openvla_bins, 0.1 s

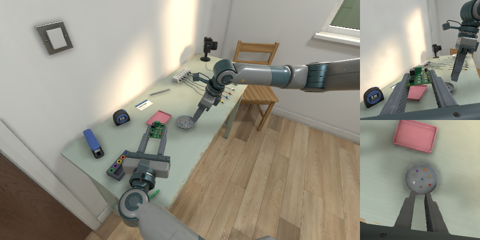R 74 -13 784, -32 60 74, 38 -63 68, 21. L -80 35 594, 11 -68 72, 99 10 -6, 44. Camera 1390, 3 -72 -69

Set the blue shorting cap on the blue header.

116 129 135 128 128 133 42 128 128 128 128 128 128 68
